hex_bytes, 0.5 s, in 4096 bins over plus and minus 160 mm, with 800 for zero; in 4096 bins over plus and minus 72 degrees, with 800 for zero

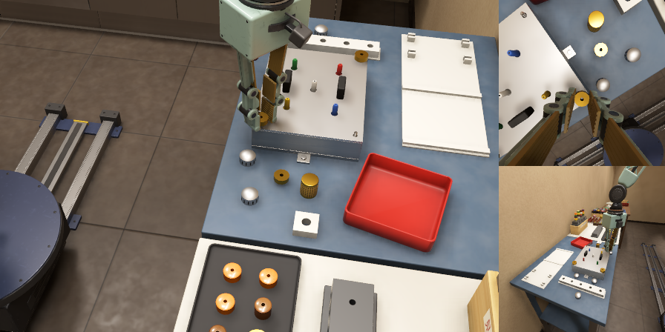R 29 704 766, 0 100 0, -79 0 -62, 25. Camera 782, 1 74 67, 100 -1 0

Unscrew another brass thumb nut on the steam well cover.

8008008007FE80159FEC1
